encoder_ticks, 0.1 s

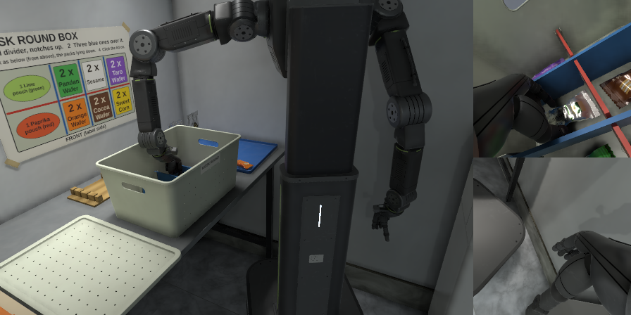R joints -42 6 5 50 -23 18 26, -40 -269 573, -21 0 -98, 98 0 -21, 81, tips 13 -10 103, 18 89 104, 3 90 105, -11 90 102, -24 88 86. L joints 40 81 -143 87 78 40 -1, 88 473 763, -17 -5 -98, -93 34 14, 20, tips 12 -17 105, 13 -61 105, 6 -37 62, -8 -34 55, -18 -33 50. Torso joints 841. Base. Camera -981 261 1317, 91 -1 -41, -3 -100 -3
1571,2113,2106,2619,1783,2253,2341,81,13,-10,103,18,89,104,3,90,105,-11,90,102,-24,88,86,2498,2967,424,3037,2934,2508,2035,20,12,-17,105,13,-61,105,6,-37,62,-8,-34,55,-18,-33,50,841,0,0,2048

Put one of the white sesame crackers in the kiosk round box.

1571,2113,2106,2619,1783,2254,2341,81,13,-10,103,18,89,104,3,90,105,-11,90,102,-24,88,86,2519,2999,426,3064,2909,2486,2036,18,12,-20,104,13,-61,105,5,-37,62,-8,-34,55,-17,-33,50,841,0,0,2048
